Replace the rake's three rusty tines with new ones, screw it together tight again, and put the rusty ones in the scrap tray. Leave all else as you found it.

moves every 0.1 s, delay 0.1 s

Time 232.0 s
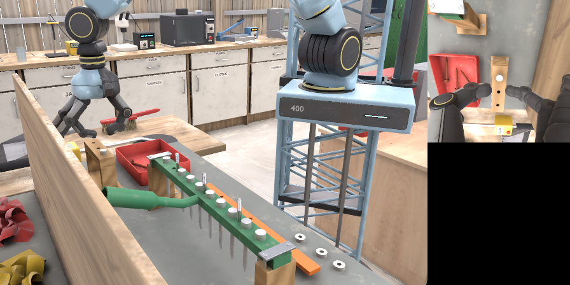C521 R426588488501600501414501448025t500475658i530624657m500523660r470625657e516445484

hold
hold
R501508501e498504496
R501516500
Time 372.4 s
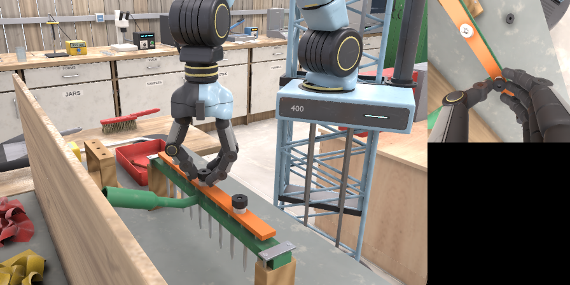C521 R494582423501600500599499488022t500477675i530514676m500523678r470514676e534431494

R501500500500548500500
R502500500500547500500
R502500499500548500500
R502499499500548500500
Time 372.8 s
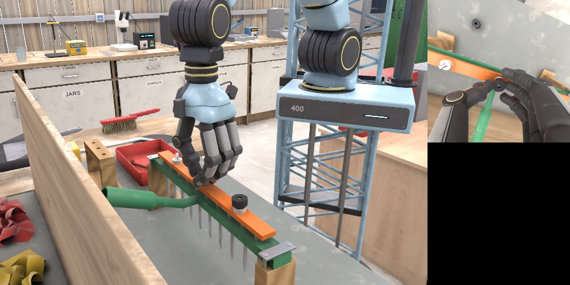C521 R494582423500600500568499427022t500477675i530514676m500522678r470514676e539430490

R502499499500548500500t500511496
R502500499500548500500
R502500499500548500500
R502500498500547500500
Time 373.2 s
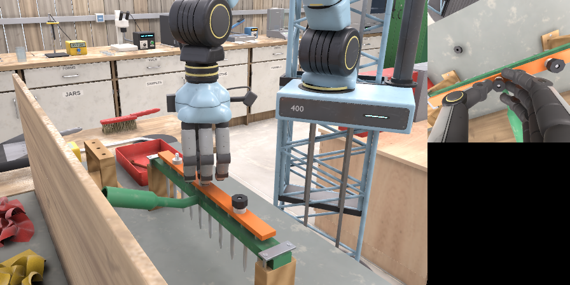C521 R494582423500600499504499400022t500477675i530514676m500522678r470514676e544429487

R502500498500547500500
R501500498500548500500
R501500498500548500500
R501500498500548500500e515501487
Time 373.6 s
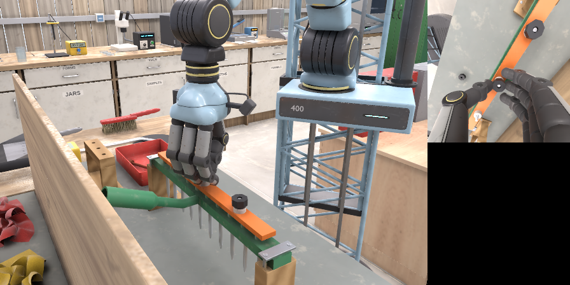C521 R494582423500600500439500421022t500477675i530514676m500522679r470514676e549429483

R501500498500548500500
R501500497500548500500
R501500497500548500500
R500500498500547500500t500510497
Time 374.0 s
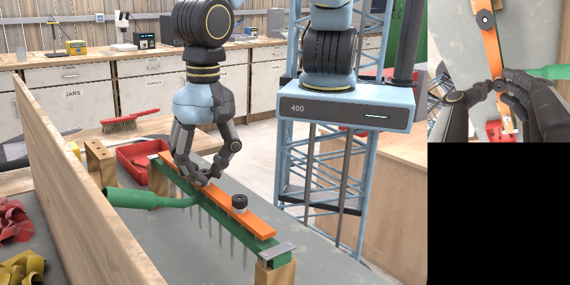C521 R495582423500600500402500479022t500477675i530514676m500523679r470514676e555430478

R500500498500548500500
R500500498500549500500
R500500498500550500500
R499500498500550500500i500499500m500489497r500499500
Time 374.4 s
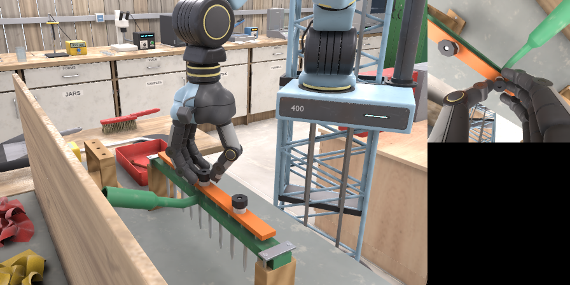C521 R495582423500600500412500547022t500478675i530514676m500524679r470514676e560431473

R499500499500550500500
R499500499500550500500
R499500499500550500500
R499500500500550500500
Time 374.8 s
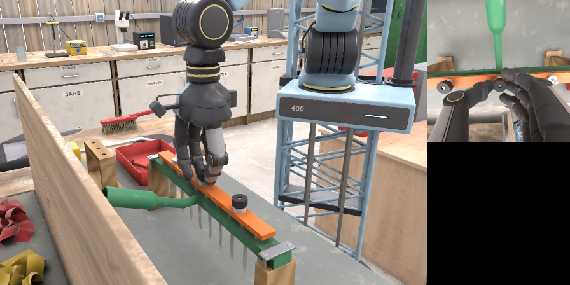C521 R495582423500600501466499594022t500478675i530513676m500524679r470513676e566433467

R500500500500550500500
R500500500500550500500
R500500500500550500500
R501500500500544500500
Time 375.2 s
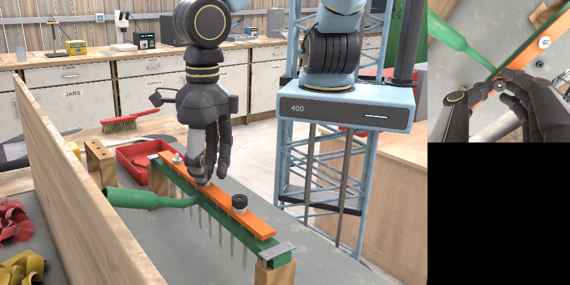C521 R494582423500600501537499593022t500478675i530513676m500524679r470513676e573437460

R501500500500525500500
R501500500500508500500
hold
hold
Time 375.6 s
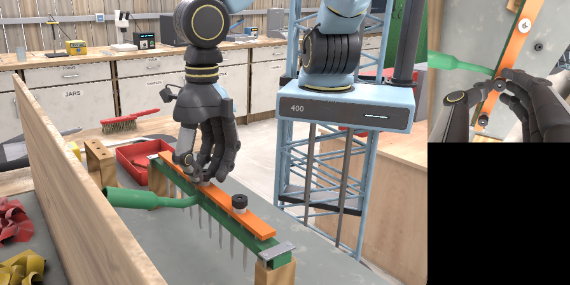C521 R494582423500600500565499576022t500478675i530513676m500524679r470513676e577440456

R501500500500498500500t500506498m500492498
R501500501500497500500t500501500m500498500
R501500500500496500500t500499500m500501500
R501500500500494500500i500501500r500501500
R501500500500485500500t500500499i500502500m500501500r500502500
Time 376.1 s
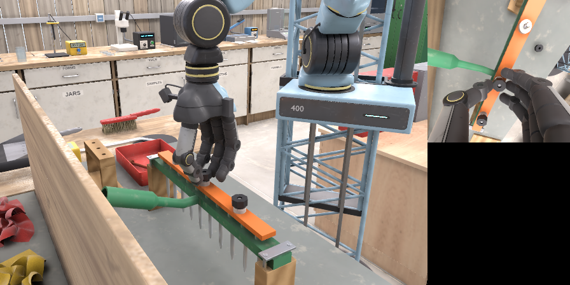C521 R494582423500600501563499578024t500477676i530513676m500524679r470513676e577439456

R501500501500475500500t500499500m500501500
R500500501499463500500t500496500i500504500m500504500r500504500
R500500500499455500500t500492500i500511501m500506499r500511501
R499500500500451500500t500491500i500513502r500512502
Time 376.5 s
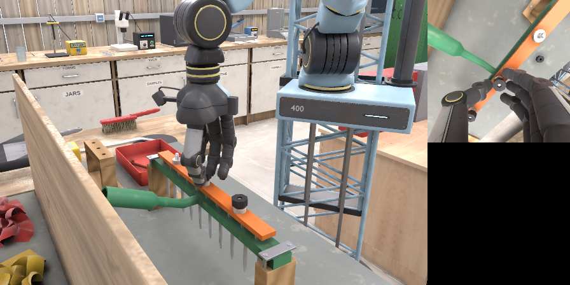C521 R495582423500600500533500595028t500475676i530515676m500526679r470515676e574437460

R499499500500450501500t500495500i500511502m500502499r500510502
R500499500500449500500r500506501
R501499501500449500500
R500500500500450500500
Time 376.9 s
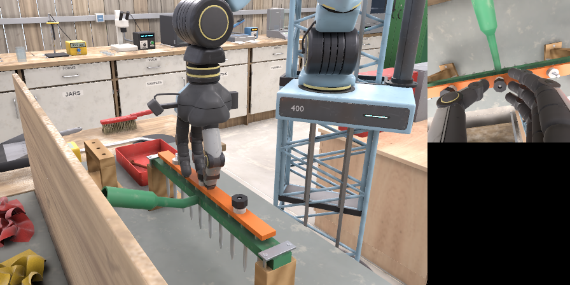C521 R495582423500600501461499592039t500468676i530528678m500530678r470527678e567433467

R500500500500450500500i500501500r500501500
R500500500500450500500
R500500500500451500500
R500499500500452500500
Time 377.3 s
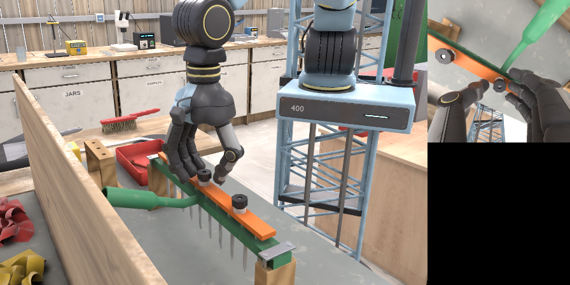C521 R495582423499600501409499542039t500468676i530529678m500530678r470529678e560431472

R499499501500452500500
R499500501500452500500
R500500500500453499500
R500500500500453499500
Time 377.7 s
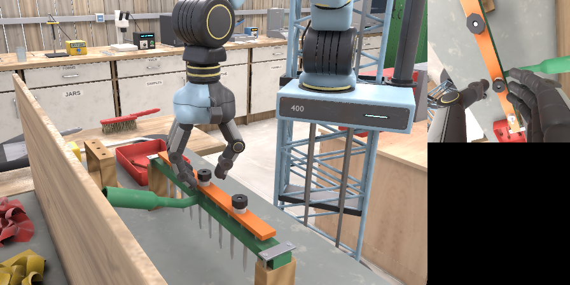C521 R494582423499600500404499474039t500468676i530529678m500530678r470529678e555430477

R500500500500452500500
R500500500500452500500
R500499500500452500500
R500500500500452500500
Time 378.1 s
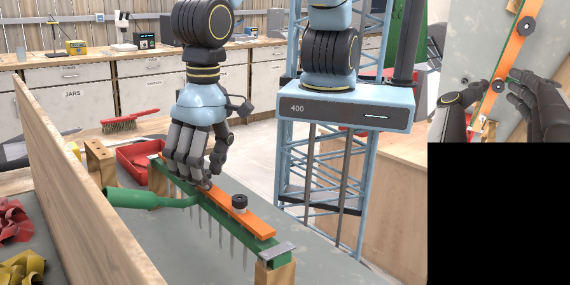C521 R495582423500600500443500418039t500468676i530529678m500530678r470529678e550430482

R500500501500452500500
R500500500500452500500
R499500500500452500500
R499500500500452500500
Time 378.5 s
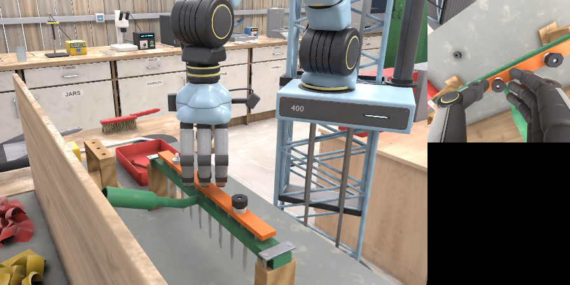C521 R495582423500600500510500400039t500468676i530529678m500530678r470529678e545429486

R500500500500452500500
R500500500500452500500
R500500500500453500500
R500500500500453500500
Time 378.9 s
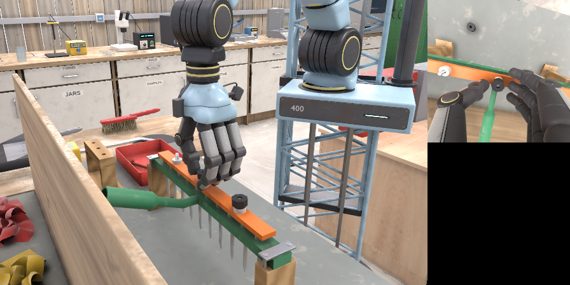C521 R495582423500600500572500431039t500468676i530529678m500530678r470529678e539430490

R500500500500452500500
R500500501501452500500
R500500501501451500500
R500500500500451500500
